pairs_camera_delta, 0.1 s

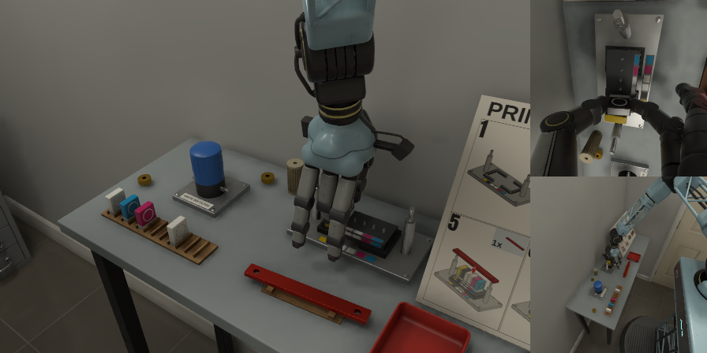R 133 42 755, 16 74 65, -57 61 -55, 27, tips 0 -26 175, 30 95 176, 0 25 177, -30 100 175. Camera 536, -6 -83 -56

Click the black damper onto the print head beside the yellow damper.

position x=+2 y=+0 z=+3 rotation rx=+0.2 ry=+0.0 rz=-0.2 grip=-15 thumb thumb_x=+0 thumb_y=+22 thumb_z=-9 index index_x=+0 index_y=+0 index_z=+0 middle middle_x=+0 middle_y=-35 middle_z=-16 ring ring_x=+0 ring_y=+0 ring_z=+0
